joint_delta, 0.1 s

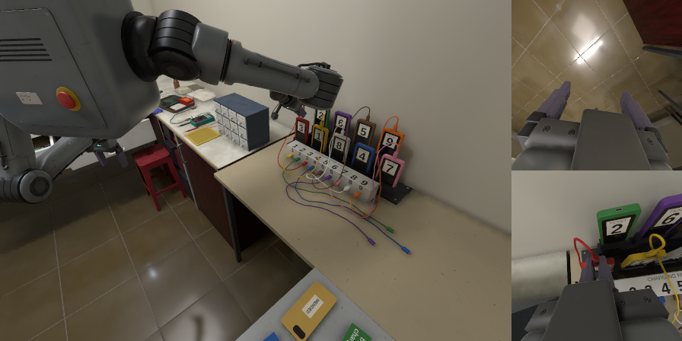R joints 39 64 -52 96 -46 -58 130, 568 -498 199, 53 -46 -71, -65 -76 0, 11. L joints -31 -2 8 129 15 -99 -22, 247 304 85, 0 0 -100, 0 -100 0, 94. Torso joints 487. Base. Camera -455 -503 672, 76 18 -62, 19 -98 -5

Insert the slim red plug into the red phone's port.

R498501496501511499495489
